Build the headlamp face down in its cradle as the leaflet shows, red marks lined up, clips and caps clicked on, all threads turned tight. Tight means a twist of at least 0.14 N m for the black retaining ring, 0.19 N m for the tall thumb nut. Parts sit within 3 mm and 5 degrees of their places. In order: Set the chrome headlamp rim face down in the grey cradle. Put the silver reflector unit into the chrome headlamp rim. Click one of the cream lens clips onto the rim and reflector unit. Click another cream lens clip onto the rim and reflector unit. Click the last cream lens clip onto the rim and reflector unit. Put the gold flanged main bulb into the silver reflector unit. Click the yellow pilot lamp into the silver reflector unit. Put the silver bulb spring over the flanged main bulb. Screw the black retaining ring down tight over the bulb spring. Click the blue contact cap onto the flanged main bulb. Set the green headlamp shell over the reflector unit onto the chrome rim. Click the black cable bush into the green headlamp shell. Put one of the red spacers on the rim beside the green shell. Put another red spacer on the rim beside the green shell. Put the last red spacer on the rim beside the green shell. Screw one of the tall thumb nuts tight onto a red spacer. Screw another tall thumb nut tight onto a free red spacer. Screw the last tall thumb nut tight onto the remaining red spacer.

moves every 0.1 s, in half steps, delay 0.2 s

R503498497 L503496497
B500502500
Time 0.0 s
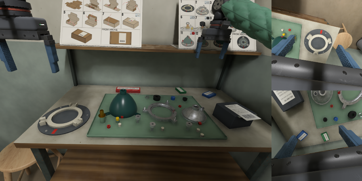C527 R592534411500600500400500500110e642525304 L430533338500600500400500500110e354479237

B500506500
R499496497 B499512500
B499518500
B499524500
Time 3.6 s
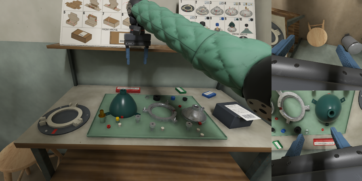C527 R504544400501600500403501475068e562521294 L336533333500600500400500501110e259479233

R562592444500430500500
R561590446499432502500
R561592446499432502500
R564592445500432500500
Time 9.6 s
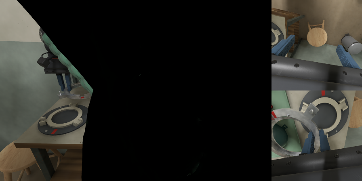C527 R424567376500600500401500488015e514541289 L336533333500600500400500501110e259480233

R427552500502526501500
R454568500502516501500
R479576500500508500500
R496574499
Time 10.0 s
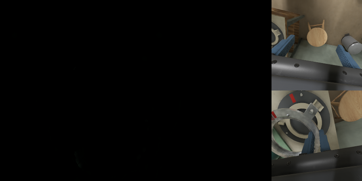C527 R404576377500600500401500510015e495541289 L336533333500600500400500501110e259480233

R503568497
R503556497
R503532499
hold
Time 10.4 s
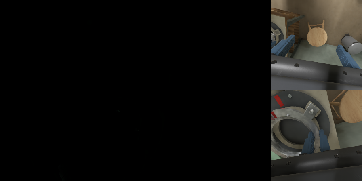C527 R402592377500600500401500513015e490543286 L336533333500600500400500501110e259480233

hold
hold
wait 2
R503506499501504498500
R503516499
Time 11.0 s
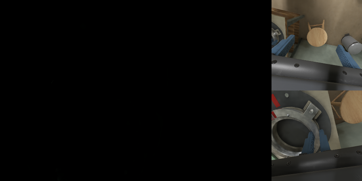C527 R402594377500600500401500513015e490544285 L336533333500600500400500501110e259480233

R503518499
R503514499
R503508497
hold
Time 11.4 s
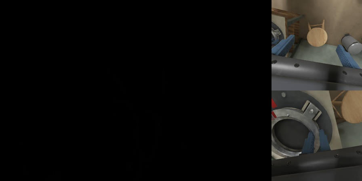C527 R402598377500600500401500514015e489544284 L336533333500600500400500501110e259480233

hold
R503498499500500500510
R503498499500500500507
hold
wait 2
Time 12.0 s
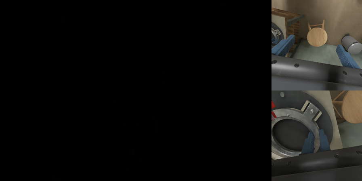C527 R402599377501600500401501515021e489544284 L336533333500600500400500501110e259480233

hold
hold
hold
R501478496501500503500
R503454497e501490515
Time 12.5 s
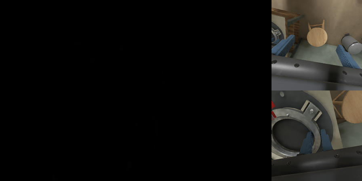C527 R402599377501600500401501515022e489544284 L336533333500600500400500501110e259480233

R513422498
R527400500500502500500
R561408501500504500500
R594430501500506500500
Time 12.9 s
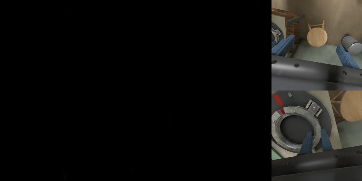C527 R404588377500600501401500515022e492544285 L336533333500600500400500501110e259480233

R620460501498506499500
R627484503498508499526e578506492
R627498503500508500500e580504488
R627498503500508500500e578502485
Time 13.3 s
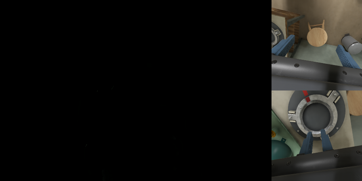C527 R424576378500600501402500519022e504545284 L336533333500600500400500501110e259480233

R626498501498508499500
R632498500498508499500
R630498502500508500500
R632498502500508500500
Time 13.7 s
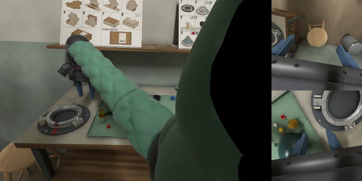C527 R450576379500600500403500525048e523547280 L336533333500600500400500501110e259480233

R628498501500508500500
R630498502500508500500
R628500501500508500500e570486485
R627498503500508500500
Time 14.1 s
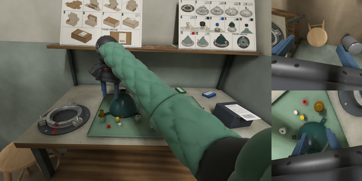C527 R477576380499600501405499530048e539547274 L336533333500600500400500501110e259480233

R629496504500508500500
R628498501500508500500
R626500501500508500500
R628498501501508498500
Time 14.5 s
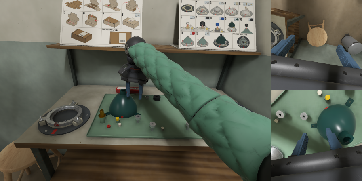C527 R504576381499600500407499536048e555544268 L336533333500600500400500501110e259480233

R632496502500508500500
R630498502500508500500
R628498501500506500500
R630498502500508500500
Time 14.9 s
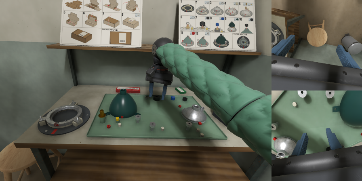C527 R531576382499600500409499541048e568540263 L336533333500600500400500501110e259479233

R626498501500508500500
R628500501500508500500
R625502502501508498500
R617510502501506498500e534470505
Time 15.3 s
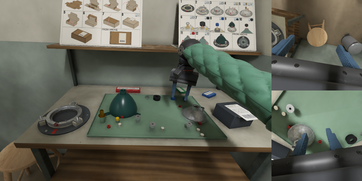C527 R558576383499600500411499546048e579535259 L336533333500600500400500501110e259479233

R578528500500504500500
R542540499
R513532498
hold
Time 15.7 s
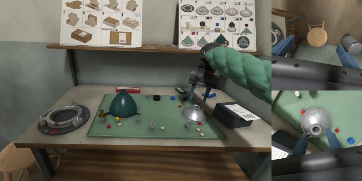C527 R578581384499600500413499550048e586530258 L336533333500600500400500501110e259479233

hold
hold
hold
hold
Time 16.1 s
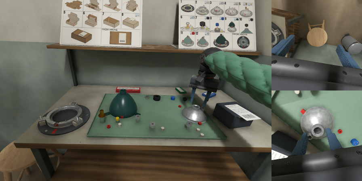C527 R579583384499600500413499550048e586531257 L336533333500600500400500501110e259479233

R500512500
R499526504501500498500
R499532504
R502528501
R501516496
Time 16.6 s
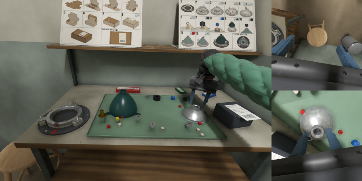C527 R579586385500600500413500550048e585531258 L336533333500600500400500501110e259479233

R501506496
hold
R501498498500500500460
R501496498500500500460
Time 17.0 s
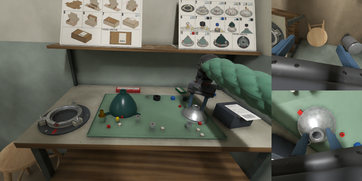C527 R579591385500600500413500550048e584532258 L336533333500600500400500501110e259479233

R501498498500500500460
R503498499500500500460
R501498498500500500490
R501498498500500500490
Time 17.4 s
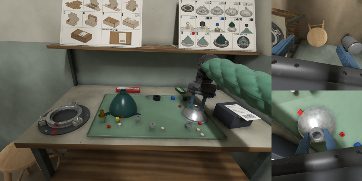C527 R579590385500600500413500550035e584532258 L336533333500600500400500501110e259479233

R501498498500500500490
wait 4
R501488498
R501472498499500502500
R503434499
R501400498
R496376499
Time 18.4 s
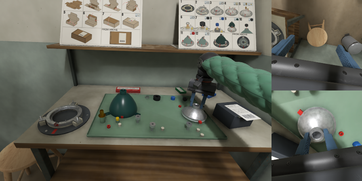C527 R578587385500600500413500550035e584532258 L336533333500600500400500501110e259479233

R484374497
R451388495
R416412494
R387452493e473506531
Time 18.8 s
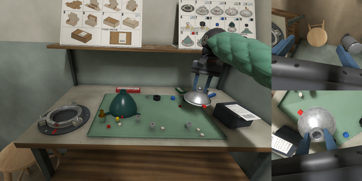C527 R576563385500600500413500550035e588528259 L336533333500600500400500501110e259479233

R374480493500502500500e479500531
R370494492e490488532
R368498491e480494538
R373498491e476494541
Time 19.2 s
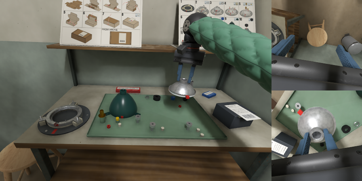C527 R552555383500600500414500550035e585528264 L336533333500600500400500501110e259479233

R371500490e465500543
R371498490e459500548
R373500491e456498551
R368498491500502500500e446504552
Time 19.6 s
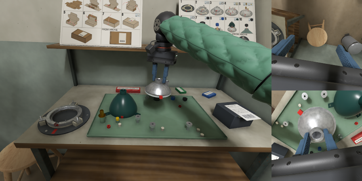C527 R525555382500600500414500550035e582527270 L336533333500600500400500501110e259479233

R374496493e450494557
R373500491e444498556
R375498491e429508551
R371498490e414518546
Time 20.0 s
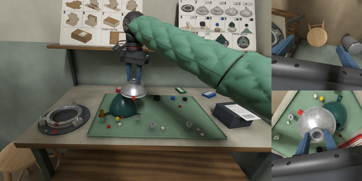C527 R497556380501600500414501551035e573527280 L336533333500600500400500501110e259479233

R371496490e425496556
R368496491501502503500e427490558
R374498493e415498550
R373500491e401510542
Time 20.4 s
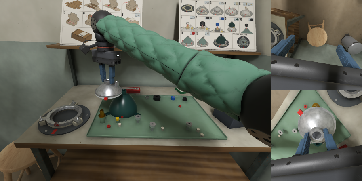C527 R469556378501600500414501551035e558528289 L336533333500600500400500501110e259479233

R371498490500500500500e393508539
R377500490e394506535
R381508491e396504530
R394530491e404508517
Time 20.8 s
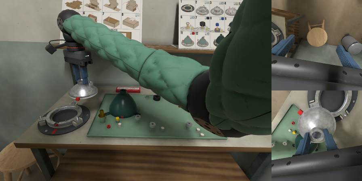C527 R442557376500600500415500552035e540529297 L336533333500600500400500501110e259479233

R420552493e423510505
R450572492e447514496
R476576496e465514491
R495574496e478514489
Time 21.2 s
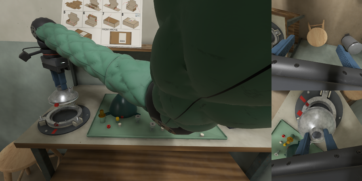C527 R421565375500600500415500552035e522531300 L336533333500600500400500501110e259480233

R503558499e482510492
R503530497e486504498
R503508497500502500500e486498504
R501496498
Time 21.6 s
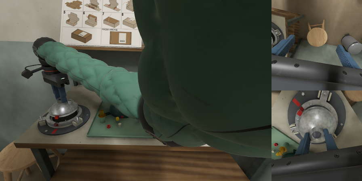C527 R419580375500600500415500552035e519535297 L336533333500600500400500501110e259480233

hold
R503496499
R503506497
R503514497
